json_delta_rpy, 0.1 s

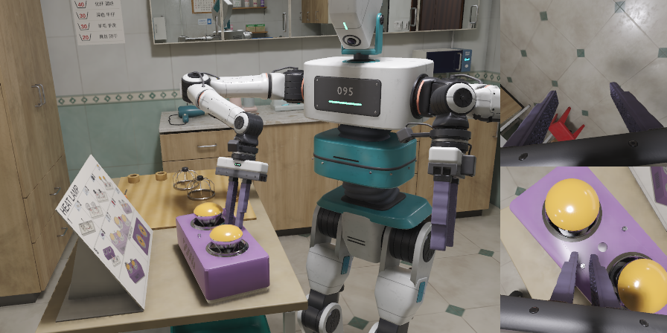R 460 -133 117, 36 8 -93, 24 -97 1, 19. L 447 392 222, 33 13 -94, -92 -18 -35, 85. Base. Camera 1247 670 625, -70 -65 -30, -67 74 -4

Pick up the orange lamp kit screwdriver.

{"right": {"position": {"x": -4.7, "y": 1.9, "z": 13.5}, "rotation": {"roll": -0.5, "pitch": 0.3, "yaw": 0.5}, "grip": 0.36}}
